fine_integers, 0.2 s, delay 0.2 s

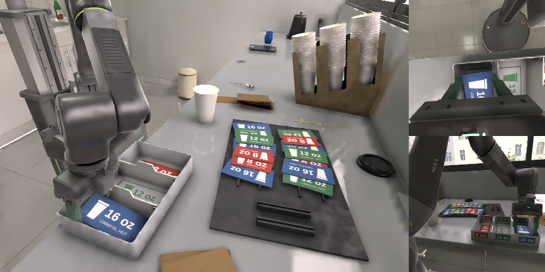R 321 -376 49, -22 1 -98, 6 100 -1, 69. Base. Camera 630 -626 448, -22 80 -55, 96 29 4
32058,-37575,4903,-884,-29227,-5,6863,0,0,0

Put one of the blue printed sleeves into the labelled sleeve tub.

32050,-37600,4134,-873,-29266,-129,7163,-5,-20,-2
